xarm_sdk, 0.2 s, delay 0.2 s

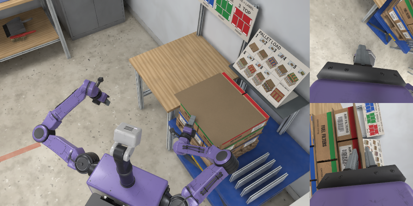R 613 -116 278, 100 5 0, 0 0 100, 24. L 446 362 373, 34 -19 -92, -7 -98 18, 0. Base. Camera -326 -337 1705, 53 27 -80, 43 -90 -2
right.set_servo_cartesian([612.6, -115.6, 277.7, 90.1, 0.2, 92.7])
right.set_gripper_position(214)
left.set_servo_cartesian([445.8, 361.7, 373.4, 169.0, -20.0, -0.2])
left.set_gripper_position(0)
base.move(0.0, 0.0, 0.0)

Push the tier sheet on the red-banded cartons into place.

right.set_servo_cartesian([595.1, -104.4, 276.6, 90.1, 0.3, 92.6])
left.set_servo_cartesian([445.7, 361.7, 373.5, 169.0, -20.0, -0.2])
left.set_gripper_position(4)
base.move(0.1, 0.0, 0.0)
